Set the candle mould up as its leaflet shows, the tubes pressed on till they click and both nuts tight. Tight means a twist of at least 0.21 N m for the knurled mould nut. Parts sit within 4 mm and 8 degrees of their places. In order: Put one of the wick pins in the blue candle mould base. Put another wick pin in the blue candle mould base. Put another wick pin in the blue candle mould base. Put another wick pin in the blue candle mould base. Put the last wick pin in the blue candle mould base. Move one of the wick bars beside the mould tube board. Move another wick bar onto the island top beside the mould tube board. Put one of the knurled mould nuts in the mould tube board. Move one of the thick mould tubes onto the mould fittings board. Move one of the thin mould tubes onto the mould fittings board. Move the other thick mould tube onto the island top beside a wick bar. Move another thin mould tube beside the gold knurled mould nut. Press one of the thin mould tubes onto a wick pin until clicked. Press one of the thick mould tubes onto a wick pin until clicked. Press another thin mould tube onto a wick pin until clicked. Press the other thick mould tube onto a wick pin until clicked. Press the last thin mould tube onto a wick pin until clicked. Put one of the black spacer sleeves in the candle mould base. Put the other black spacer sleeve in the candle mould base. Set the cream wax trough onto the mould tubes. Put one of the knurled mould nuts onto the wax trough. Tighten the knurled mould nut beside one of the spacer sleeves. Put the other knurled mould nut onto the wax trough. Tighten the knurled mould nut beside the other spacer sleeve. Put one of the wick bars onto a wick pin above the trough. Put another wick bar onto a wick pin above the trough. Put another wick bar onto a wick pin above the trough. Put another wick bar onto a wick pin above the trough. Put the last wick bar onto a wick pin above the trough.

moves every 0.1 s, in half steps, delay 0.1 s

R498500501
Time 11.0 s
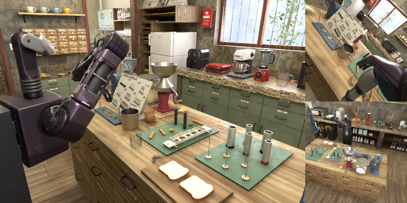C519 R432586506500600500562500578080t513490603i518589604m503590605r489590602l476588586e464514446

Rm500499500
Ri498500500m500484499r500491501l500498501
Ri496500500m500463488r500464495l502480506
Ri496500500m501453468r502446473l505455497
Ri497500500m502465463r502457456l506449473
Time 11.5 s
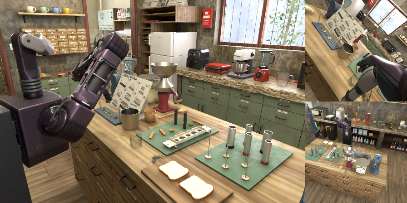C519 R432586506500600500562500578073t513490603i515589604m503562599r489565601l477575591e464514446

Rr502480463l503468461
Rl502489471
Rm500499494l501499488
Rt500501500i500499500r500501496l501500495
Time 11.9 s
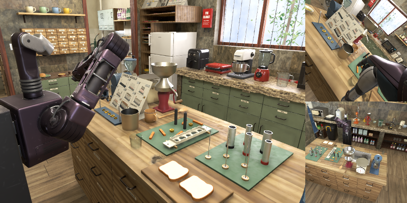C519 R432586506500600500562500578060t513489603i513589604m505537566r491533560l482532554e464514446

R516502496t500508501i500491500m500500497l500501496
R543506490502498499500t500512496i500487494
R577512483t500515490i500485487r500500499
R605518479502496499500t500513487i500489488
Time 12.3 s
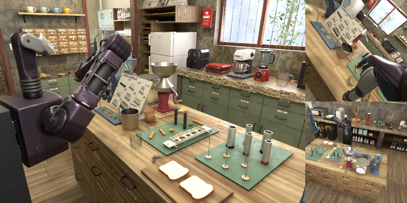C519 R437587505500600501562499579044t513500603i513576601m505537563r491534556l482533550e467514444

R619520476502496499500t500510490i500490493e582532430
R625520475501494497500t501511495i501489498e578536423
R625520475501494497500t501510498i502488500e573542417
R625520475501496497500t501512499i501489500e568550417
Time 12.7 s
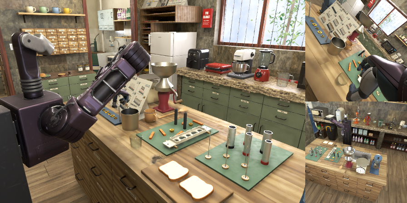C519 R461590500501600502559498581022t514514591i514562592m505537563r492534556l482533550e482520431

R623520476504496498500i501495500e567568418
R623520476504496498500i500496500e562578418
R626522476503496496500i500499499e555586422
R625520475501496497500t500499499i501491497m500500499r500500499l500500499
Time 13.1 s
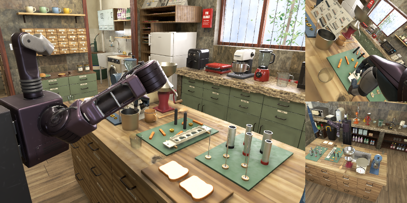C519 R486595495501600503556497582008t514524590i515554592m505536563r492534556l482533550e495533415

R623520476501496497500t500499500i500499500m500500499l501500500e529568436
R623520476503496496500t501504498i501495498e522564445
R625520475503496496500t502513495i502491495m500500498r500500498l500500498e514552456
R627520474503496496500t500501501i499503501m500500501r500500501l500500501
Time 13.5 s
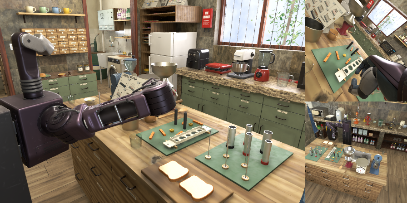C519 R511599490502600504554495584004t515526589i516549590m505536562r492534555l483533550e502547402

R626518476504496498500i499506503r500500501l500500501
R624518477504496498500
R626518476503496496500
R625520475503494496500
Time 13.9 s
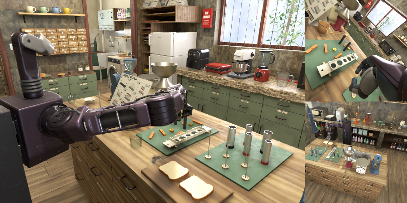C519 R536603485503600506552493585006t515526590i515553592m505536563r492534556l482533550e503554398

R622518477
R615516478503496496500
R598514483
R571512488501496497500
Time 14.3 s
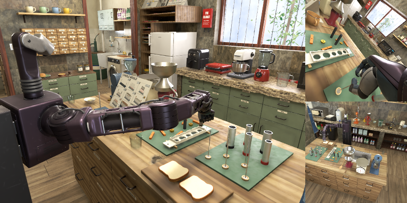C519 R560607480504600507549492587006t514526591i515553592m505536563r492534556l482533550e505560404

R542506493
R517500498
R503498501
R498498501
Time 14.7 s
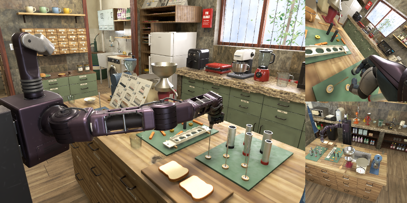C519 R568608478504600508548491588006t514526591i515553592m505536563r492534556l482533550e506564412

hold
hold
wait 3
R495496498
R493496499
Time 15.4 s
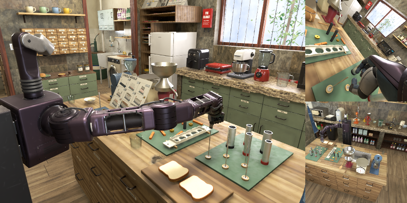C519 R569608478504600508548491588006t514526591i515553592m505536563r492534556l482533550e506565412

R493496499
hold
hold
R495518507502500499500e501502506
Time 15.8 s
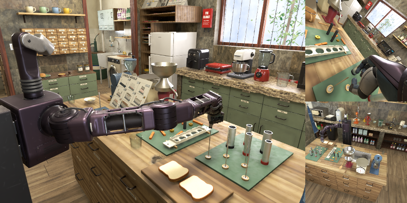C519 R568608478504600508548491588006t514526591i515553592m505536563r492534556l482533550e506564412

R497538515
R496552514
R497556506
R496554502
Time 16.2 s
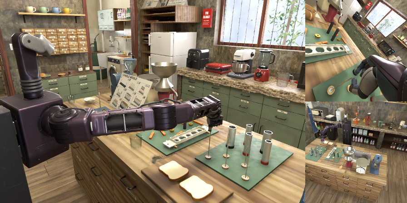C519 R568614480504600508548491587006t514526591i515553592m505536563r492534556l482533550e506566414

R497546499
R496528500
R496514500
hold
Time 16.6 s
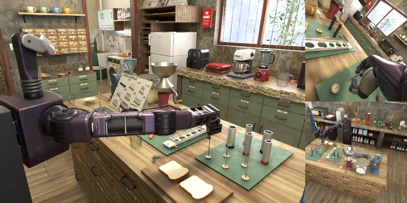C519 R568623481504600508548491588006t514526591i515553592m505536563r492534556l482533550e506571415

hold
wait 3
R496498497t500506500i500495500
R498498496
Ri500495500
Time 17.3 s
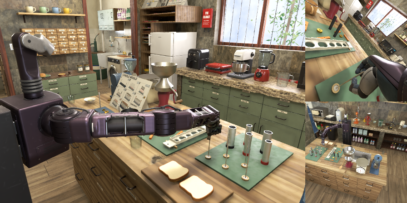C519 R568624481505600508547491588003t514528591i515551592m505536563r492534556l482533550e506572415

Rt500503500i501495500
Rt500502500i501495500
Rt500497500i501495499
Rt500500498i500498498m500500499r500500499l500500499
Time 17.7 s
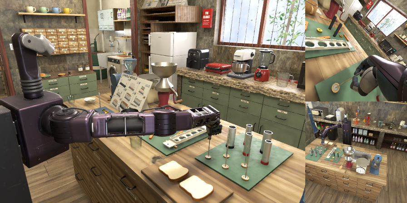C519 R568624480505600508547491587000t514532591i516546593m505536563r492534556l482533550e506572415

Rt501502498i500498498m500500497r500500497l500500498
Rt501505498i500498499
Rm500500497l501500498
Rm500500497r500500498l501500498
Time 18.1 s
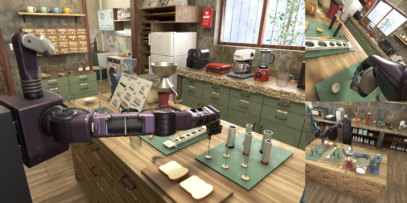C519 R568624480504600508547491588000t515532590i516545592m505536560r492534553l482533548e506572415

R496480500i501497498r500500498
R494450501t500503499m500500498r500500498l500500498
R473426508m500501498r500501498
R435420520
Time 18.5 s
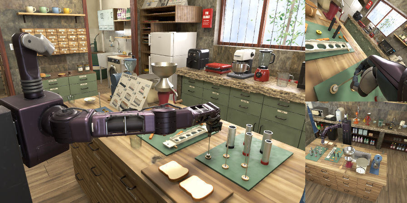C519 R568618481505600508548491587000t515532590i516545592m505537557r492534551l482533546e506570414

R401434532e496438452
R381454540e491442459
R371468543e491448475
R367474545e493468488
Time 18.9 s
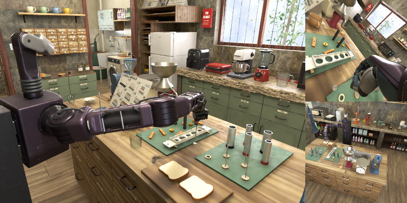C519 R549607487505600508548490587000t514532590i516545592m505538556r492535550l482533546e505558406

R367474545
R369474544
R367474545
R366474546
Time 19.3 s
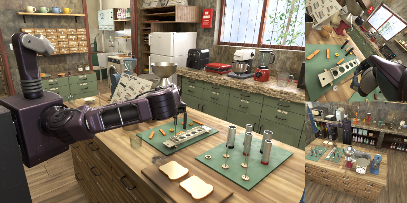C519 R525602496505600508548490587000t514532590i516545592m505538556r492535550l482533546e504552405

R369476544e488464548
R375476543499502503500
R392478536
R413482529
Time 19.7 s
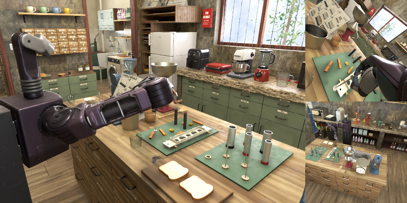C519 R500597505505600508548490587000t514532590i516545592m505538556r492535550l482533546e501546414

R443490517
R473496508
hold
hold
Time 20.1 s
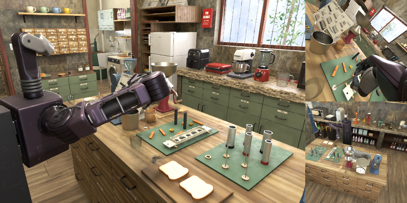C519 R491596508504600508548491587000t514532590i516545592m505538556r492535550l482533546e499543420

R497498499
hold
R496488500e499486498
R497474499e499472498
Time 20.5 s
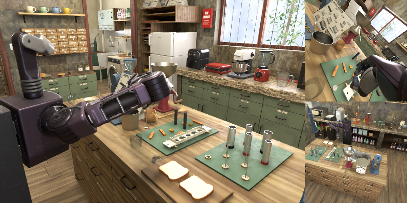C519 R491596508504600508548491587000t514532590i516545592m505538556r492535550l482533546e499543421

R497458499e499458498
R497446499e499452498
R497442499e499450498
R496444502e499450498
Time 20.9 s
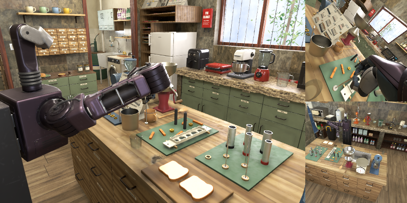C519 R491587508504600508548491587000t514532590i516545592m505538556r492535550l482533546e499535420

R498450501e499452498
R497454499e500456500
R497456499e502458499
R496460500e503458501
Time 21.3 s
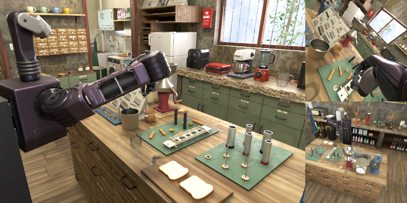C519 R491578508504600508548491587000t514532590i516545592m505538556r492535550l482533546e499526420

R496472500e501464502
hold
hold
hold
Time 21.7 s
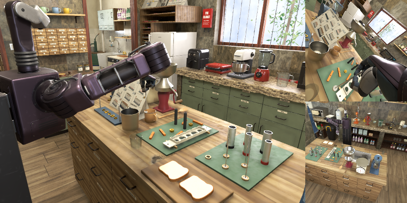C519 R491573508504600508548491587000t514532590i516545592m505538556r492535550l482533546e499519421

hold
hold
B500501500
Rt502503499i500497499l500501499 B502505501
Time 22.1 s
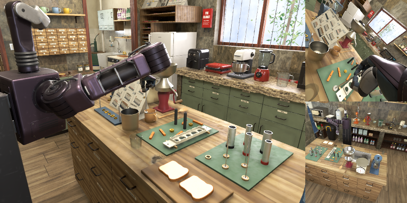C519 R491573508504600508548491587000t514532590i516545592m505538556r492535550l482533546e499519421

B506512503
B510520504
R496500509499500498500 B513527505
B516534507
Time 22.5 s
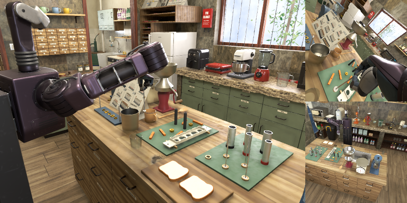C519 R487573514504600508548491587000t516532590i516545592m505538556r492535550l482534545e497519426

B519541509
B521546509
B524551510
B526555511
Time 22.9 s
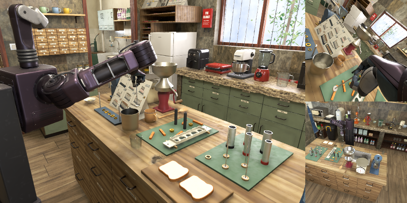C519 R476573535504600508545491589000t516532590i516545592m505537556r492535550l482534545e488519445

B528559512
B528562513
B530565514
B531566514
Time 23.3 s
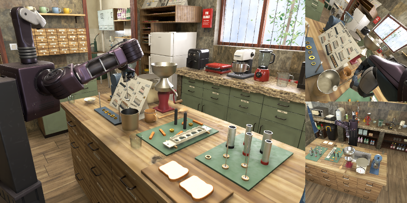C519 R459573564504600508542491590000t516532590i516545592m505537556r492535550l482534545e475519473

B530565513
B530566513
R497498497 B529564513
B529562513
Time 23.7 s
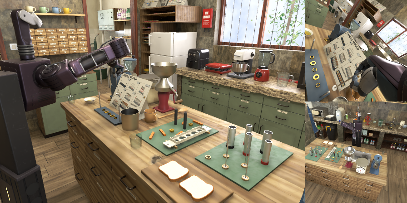C519 R439573594504600508538491592000t516532590i516545592m505537556r492535550l482534545e459519504

B527558512
Rt499503498 B526554511
B524551510
B521546509
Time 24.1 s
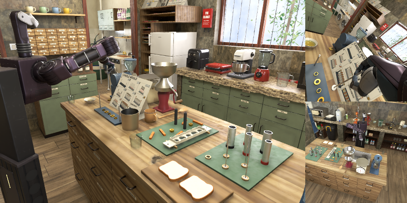C519 R420573620503600508535491593000t515532590i516545592m505537556r492535550l482534545e443519531

B518539508
B516533507
B512525505
B509519504
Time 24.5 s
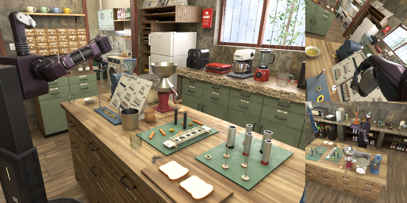C519 R407573637503600508533491594000t515532590i516545592m505537556r492535550l482534545e432519550

B505512502
hold
hold
hold
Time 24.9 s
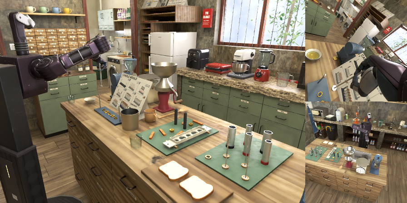C519 R404573641503600508533491594000t515532590i516545592m505537556r492535550l482534545e428519556

hold
hold
hold
hold
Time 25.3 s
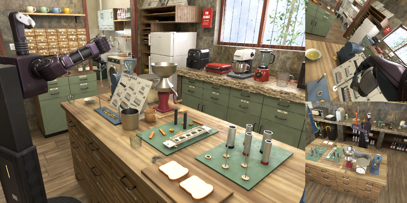C519 R405573640503600509533491594000t515532590i516545592m505537556r492535550l482534545e428519556

hold
R497502499
R496526501
R495554504
